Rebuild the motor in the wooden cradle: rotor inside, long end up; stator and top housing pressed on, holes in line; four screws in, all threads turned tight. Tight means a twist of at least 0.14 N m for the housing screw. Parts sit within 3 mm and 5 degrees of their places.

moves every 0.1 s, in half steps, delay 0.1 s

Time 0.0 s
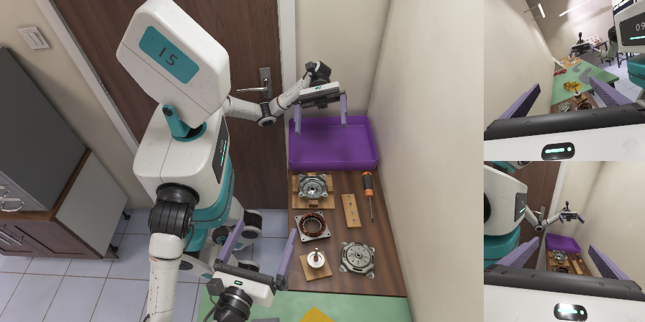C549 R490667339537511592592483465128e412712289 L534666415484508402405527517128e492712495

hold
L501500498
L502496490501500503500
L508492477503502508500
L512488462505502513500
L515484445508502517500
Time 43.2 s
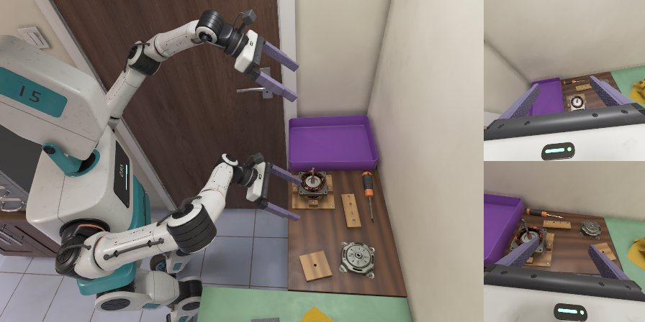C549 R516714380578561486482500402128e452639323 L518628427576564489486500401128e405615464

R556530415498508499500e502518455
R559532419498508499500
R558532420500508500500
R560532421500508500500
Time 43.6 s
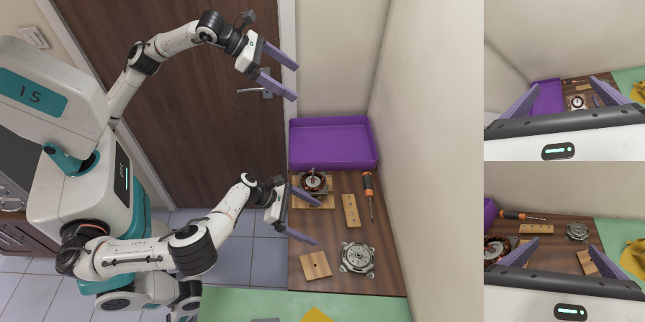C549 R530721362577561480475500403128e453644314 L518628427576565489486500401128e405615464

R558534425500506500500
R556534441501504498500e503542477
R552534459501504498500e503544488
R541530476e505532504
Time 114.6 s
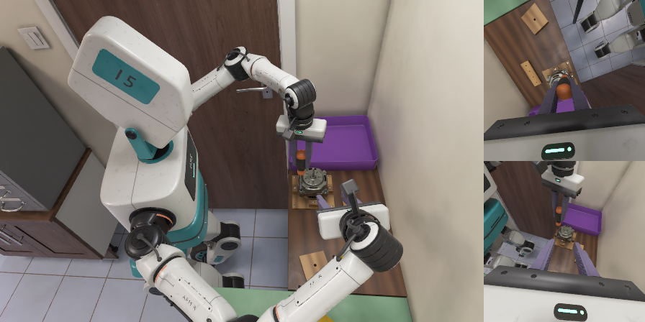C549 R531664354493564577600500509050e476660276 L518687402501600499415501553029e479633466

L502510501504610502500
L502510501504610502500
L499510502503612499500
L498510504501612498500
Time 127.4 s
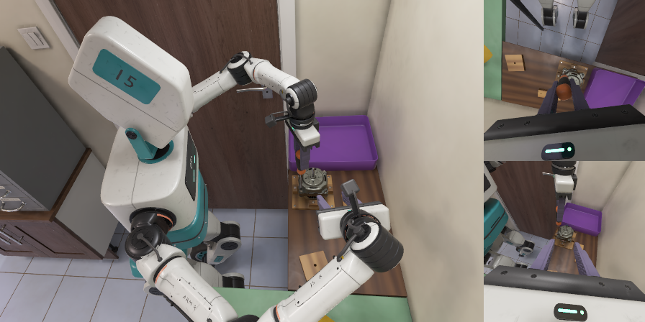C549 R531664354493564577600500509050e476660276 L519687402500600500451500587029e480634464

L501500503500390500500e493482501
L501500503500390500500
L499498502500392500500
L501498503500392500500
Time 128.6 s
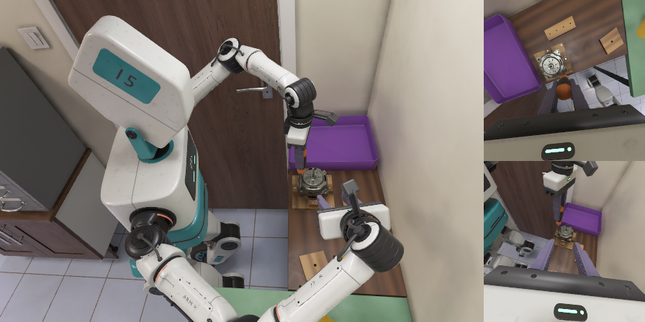C549 R531664354493564577600500509050e476659276 L517687403500600500489500401029e474622464

L498500499500392500500
L499500497500390500500e484474487
L499498497500390500500
L501498498500390500500
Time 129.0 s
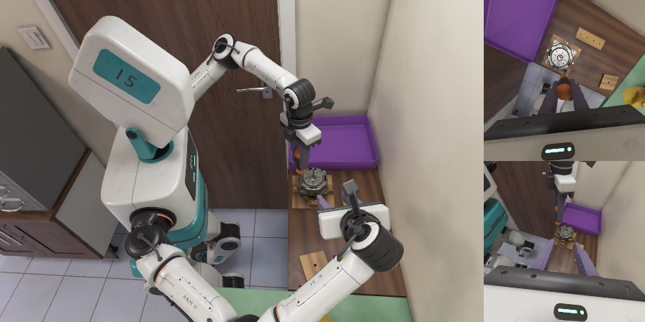C549 R531664354493564577600500509050e476660276 L517687402500600500566500425029e471617462

L499500497500390500500
L500502496500396500500
L501508498500422500500
L500516500500458500500
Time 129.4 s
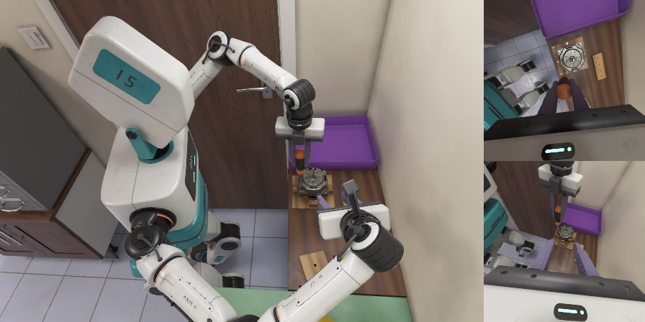C549 R531664354493564577600500509050e476660276 L517688402500600500599500489029e469613459

L499512502500522500500
L500508500502580501500
L499508502502606501500
L502508505499612502500e515524515
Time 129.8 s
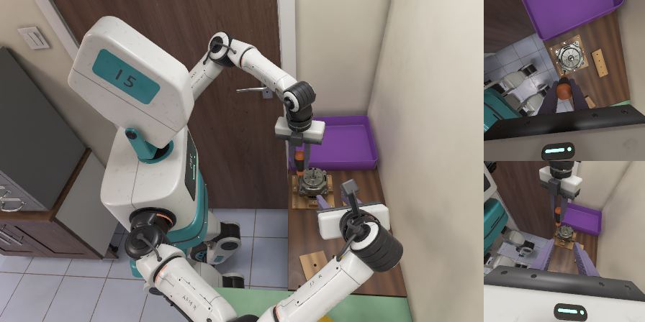C549 R531664354493564577600500509050e476660276 L517688402500600501586500448029e471616460

L502508505499612502500
L500508504500612500500
L500508504500612500500
L500508504500612500500
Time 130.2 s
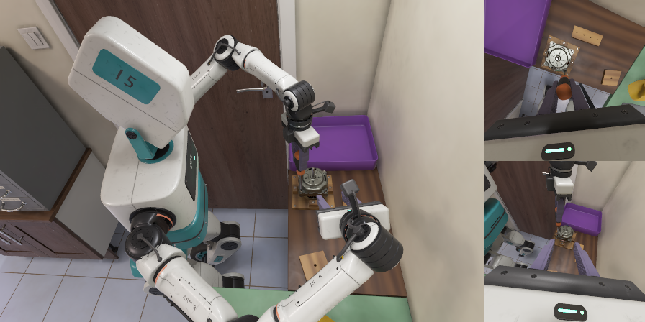C549 R531664354493564577600500509050e476660276 L517688402500600500519500402029e473621463

L502508505500612500500
L506508502501612503500
L507508503501612503500e513522501
L503508503500612500500
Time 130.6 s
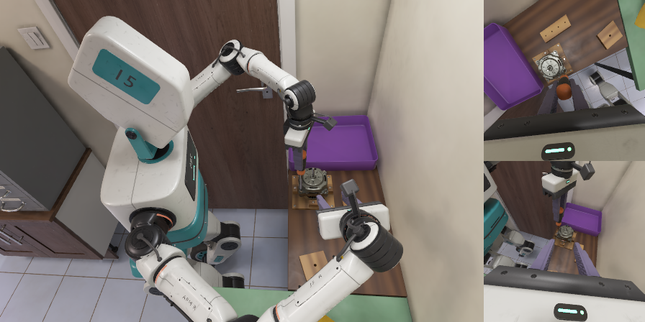C549 R531664354493564577600500509050e476659276 L518688403499600500440500420029e476626465

L504508502500612500500
L504508502500614500500
L504508502500612500500
L504508500500612500500
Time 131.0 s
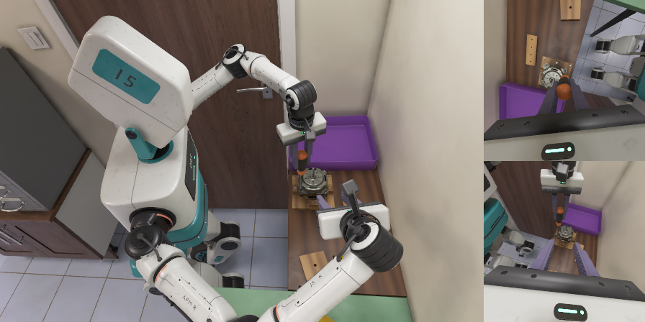C549 R531664354493564577600500509050e476659276 L518688403500600500400500491029e478630465

L504508500500612500500
L503508499500612500500e505514498
L503508499500612500500
L503508499500612500500
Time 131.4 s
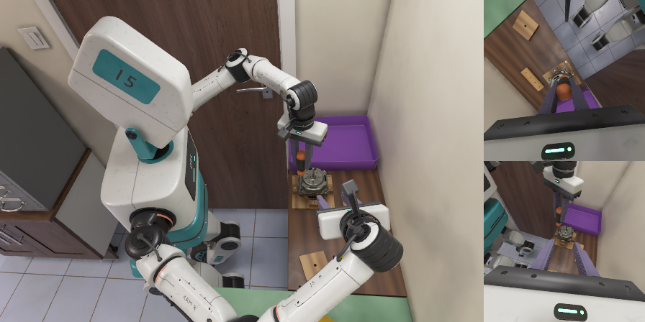C549 R531664354493564577600500509050e476660276 L519688402500600500427500568029e479634465

L501508498500612500500
L501508498500604500500
L501508498500566500500
L502508501500526500500
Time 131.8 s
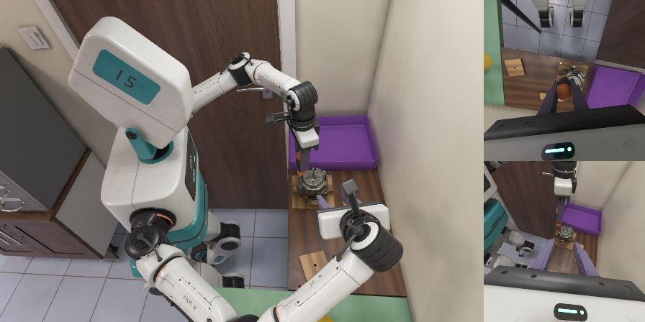C549 R531664354493564577600500509050e476660276 L519688402499600500487500599029e481637464

hold
hold
L498498499501498498500
L500490500501486498500
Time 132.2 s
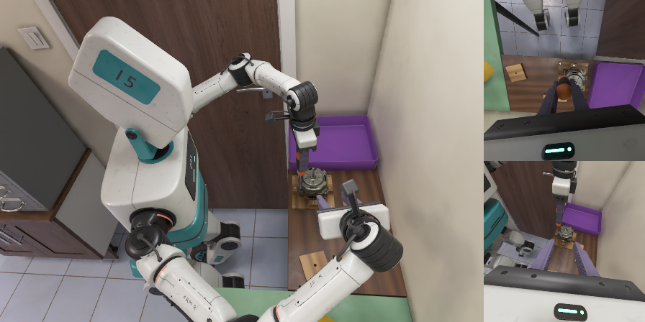C549 R531664354493564577600500509050e476660276 L518688402500600500488500599029e481637464

L504488502500450500500
L501494503500412500500
L501500503500394500500e491480505
L501500503500390500500
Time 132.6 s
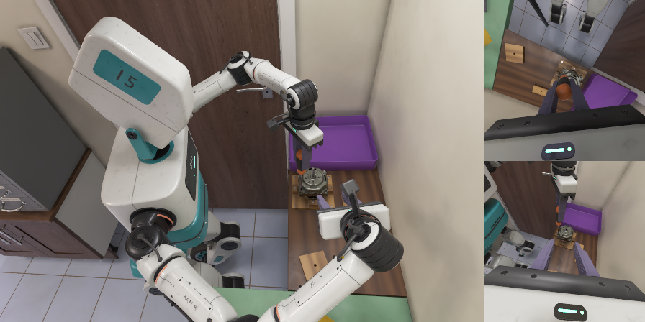C549 R531664354493564577600500509050e476660276 L519687402500600501436499577029e480633464

L501498503500390500500
L501500503500392500500
L497498501501390498500
L494498504499390497500
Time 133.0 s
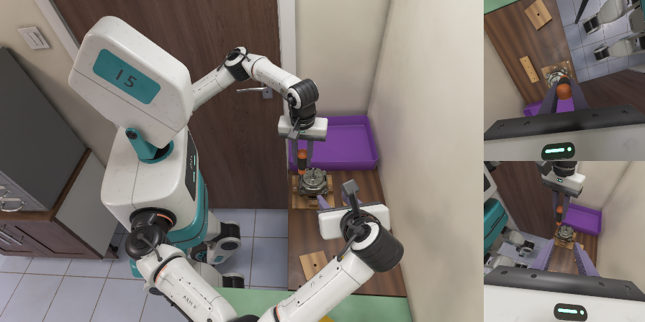C549 R531664354493564577600500509050e476660276 L519687402500600501400500504029e478630464

L498500504500390500500e488478503
L498500499500390500500
L498498499500390500500
L497498501500392500500
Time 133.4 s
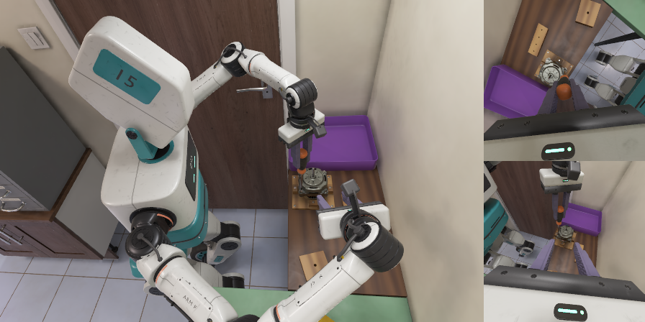C549 R531664354493563577600500509050e476660276 L518687403500600500430500428029e476626464

L499500502500392500500
L496500498501390498500
L494500498501390498500
L499500497500390500500e485474489
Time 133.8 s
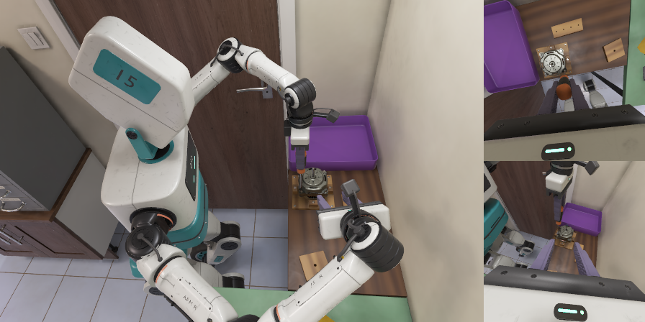C549 R531664354493564577600500509050e476660276 L517687403500600500506500400029e474622464

L499500497500390500500
L499498497500390500500
L499498497500392500500
L499500497500392500500
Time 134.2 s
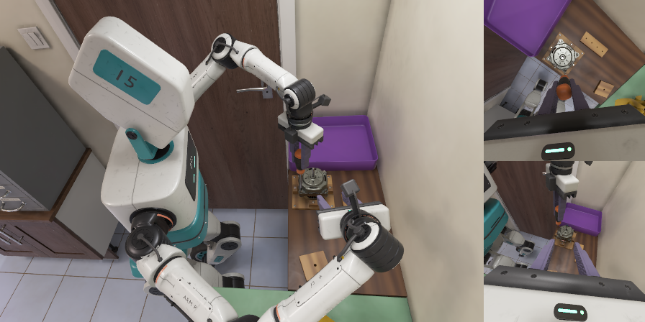C549 R531664354493564577600500509050e476660276 L517687402500600500578500438029e470616461

L501500498500390500500
L501500498500394500500
L501508498500420500500
L500516500500458500500e495490487
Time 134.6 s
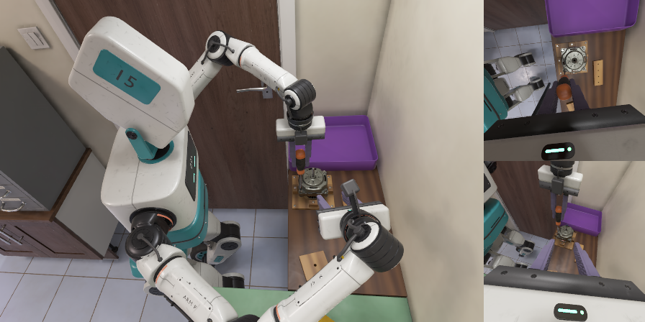C549 R531664354493564577600500509050e476660276 L517688402500600500600500507029e468612458

L499512502500522500500
L499508502500580500500
L500508500502608501500
L498508504500612500500
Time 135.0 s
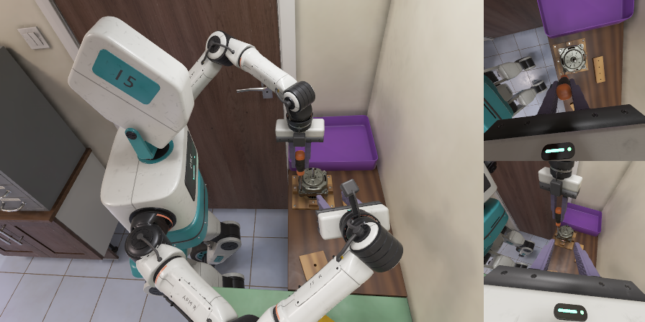C549 R531664354493564577600500509050e476660276 L517688402500600501593500464029e470614459

L502508505499612502500
L502508505499612502500
L500508504500612500500
L500508504500612500500
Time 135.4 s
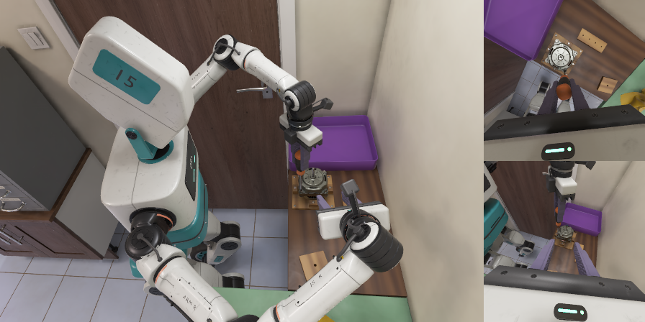C549 R531664354493564577600500508050e476660276 L517688402500600500536500407029e473620463

L502508505500612500500e514522508
L502508501502614501500e513522506
L504508502502614501500e513524506
L505508504499612502500e513524506
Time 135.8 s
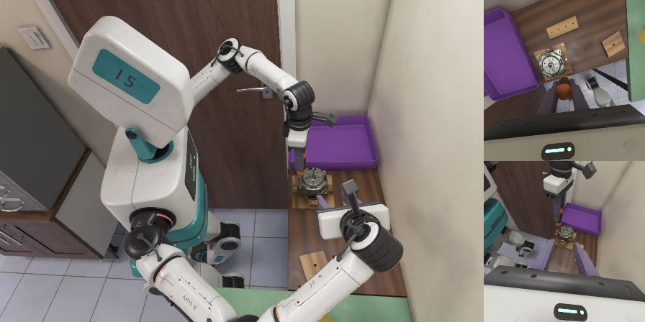C549 R531664354493564577600500509050e476659276 L518688402500600501455501411029e475624464

L505508504499612502500
L504508502500612500500
L504508502500612500500
L504508502500612500500
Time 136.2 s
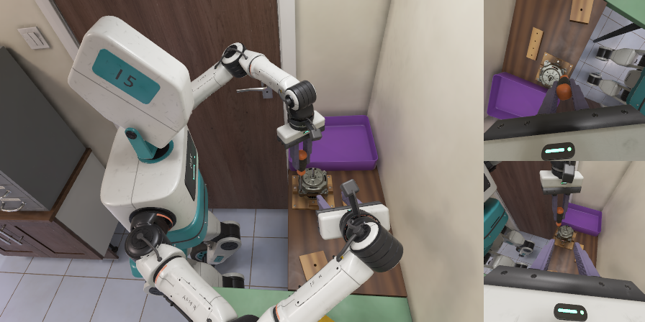C549 R531664354493564577600500508050e476659276 L518688403500600500403500474029e478629465

L504508502500612500500
L503508499500612500500
L503508499500612500500e508516497
L503508499500612500500e506512496
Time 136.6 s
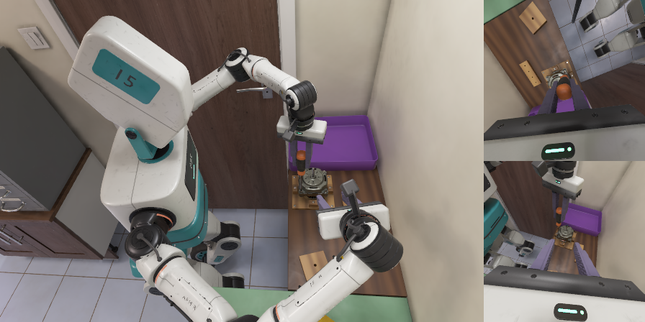C549 R531664354493564577600500509050e476659276 L518688402500600500416500554029e479633465

L503508499500612500500
L501508498500604500500
L502508501500566500500
L502508501
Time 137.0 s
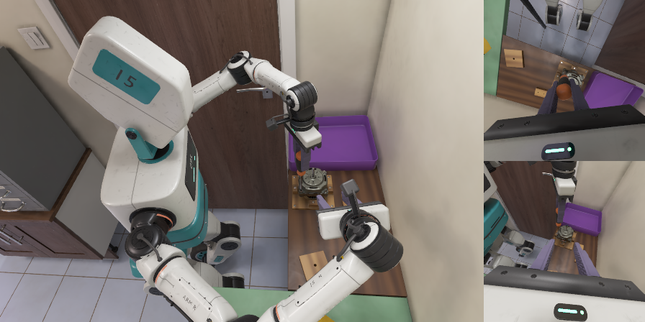C549 R531664354493564577600500509050e476660276 L518688402500600500469500595029e480636465

L502508501500506500500
hold
hold
L502498501500498500500
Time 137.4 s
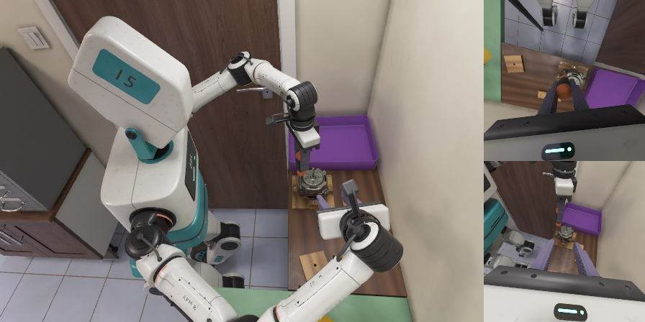C549 R531664354493564577600500509050e476660276 L519688402500600500471500596029e480636465

L502490501500488500500
L499488502501454498500
L497494501501420498500
L501498503500404500500
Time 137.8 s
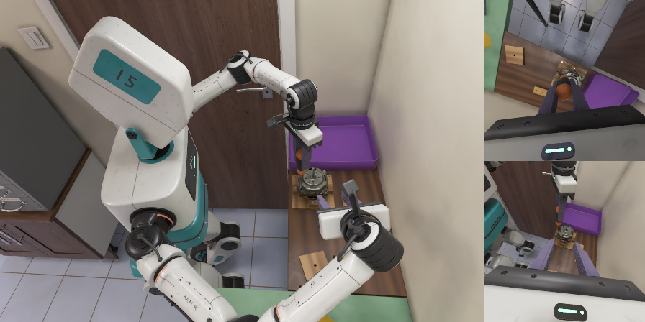C549 R531664354493564577600500509050e476660276 L518687402500600500441500581029e480634465

L501500503500400500500
L499500502500400500500e490480502
L499500502500402500500
L501498503500402500500
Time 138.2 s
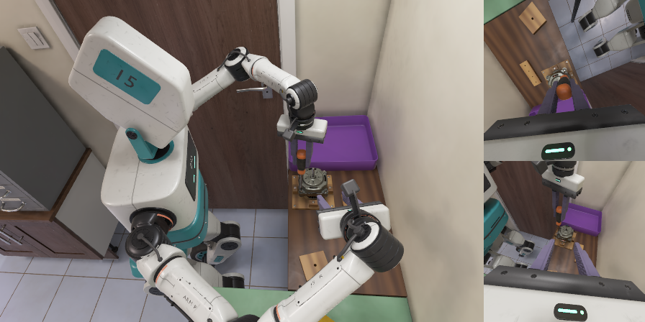C549 R531664354493564577600500509050e476660276 L519687402500600500402500518029e478630465

L499500502500400500500
L496498498501400498500
L496500500501402498500
L497500501500402500500
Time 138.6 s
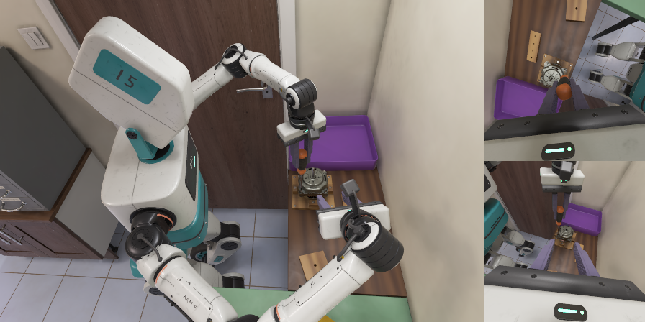C549 R531664354493564577600500509050e476660276 L518687403500600501416500446029e477627464

L499500502500400500500e489478500
L498498499500400500500
L497498497501402498500
L496500498501402498500
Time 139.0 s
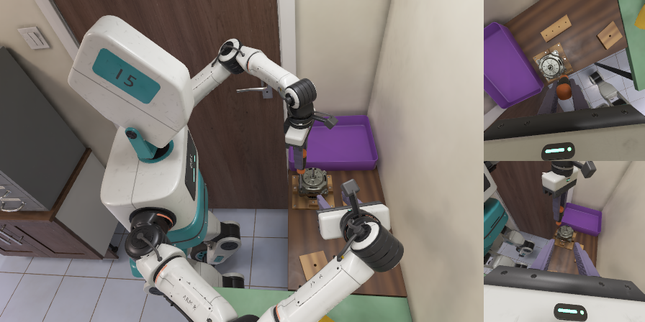C549 R531664354493564577600500509050e476659276 L518687403500600501476501403029e475623464

L498502499500404500500
L500508500500426500500
L501516498500460500500
L500512500500520500500e499502502
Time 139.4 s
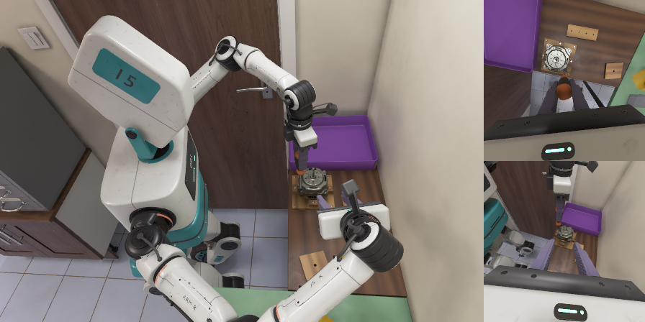C549 R531664354493564577600500509050e476659276 L517688402500600500530500405029e473621463

L501508503500574500500
L501508503500598500500
L501508503500602500500
L501508503500602500500
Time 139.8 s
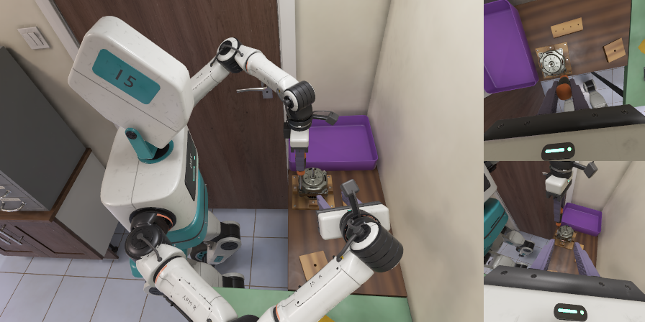C549 R531664354493564577600500509050e476660276 L517688402500600500467500406029e475624464

L505508504499604502500
L506508501501604503500
L503508503500604500500e510518502
L504508502500604500500e505514504
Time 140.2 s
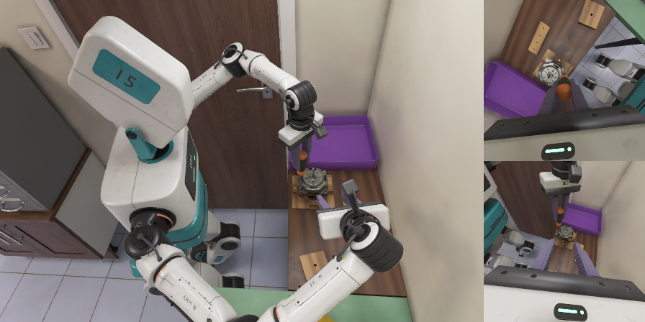C549 R531664354493564577600500509050e476659276 L518688403500600500410500456029e477628465

L504508502500602500500
L504508502500604500500
L502508501500598500500
L502508501500560500500
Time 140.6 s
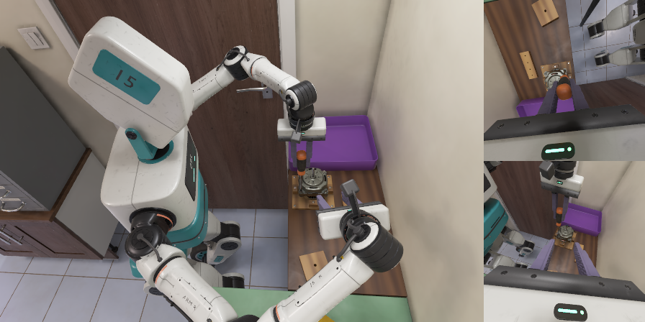C549 R531664354493564577600500509050e476660276 L518689403500600500404500529029e478632466

L503508499502522501500
hold
hold
L502508501500514500500
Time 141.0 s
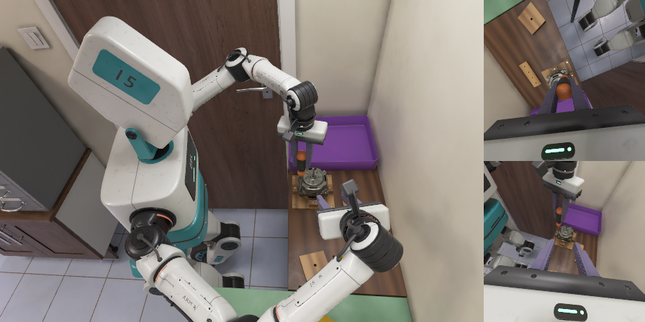C549 R531664354493564577600500509050e476660276 L519689402500600500407499537029e479632465

L502508501500528500500
L502508501500532500500
L502508501500532500500
L502508501500532500500
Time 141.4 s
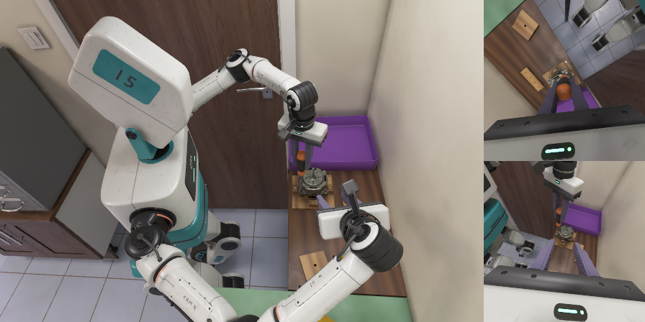C549 R531664354493564577600500509050e476660276 L519689402499600500417499556029e479633465

L502508501500532500500
L498508499501534498500
L498508499501534498500
L502508501500532500500
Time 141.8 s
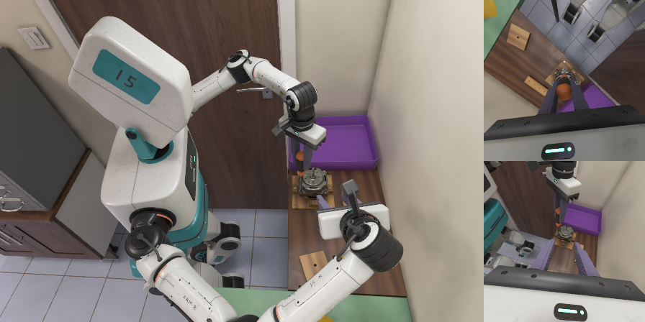C549 R531664354493564577600500509050e476660276 L518689402500600501433500574029e480634465

L504508502499532502500
L500508500500532500500
L502508501500532500500
L502508501500532500500
